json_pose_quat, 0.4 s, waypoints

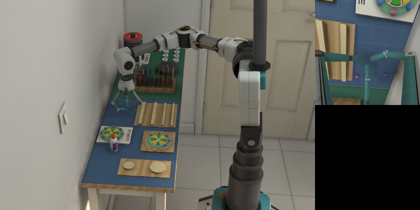R 637 -170 775, 1 3 -100, 96 -28 0, 19, tips 0 -16 167, 14 8 167, -14 8 167. Base. Camera 109 1666 2099, 16 -81 -56, -98 -20 0
{"arm": {"position": [0.637, -0.170, 0.775], "rotation": [0.008, -0.799, -0.601, -0.013], "gripper": 0.019, "thumb": [0.000, -0.016, 0.167], "index": [0.014, 0.008, 0.167], "middle": [-0.014, 0.008, 0.167]}, "base": [0.000, 0.000, 0.000]}

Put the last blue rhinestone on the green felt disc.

{"arm": {"position": [0.722, -0.229, 0.768], "rotation": [0.001, -0.690, -0.724, -0.002], "thumb": [0.000, -0.015, 0.167], "index": [0.013, 0.007, 0.167]}}
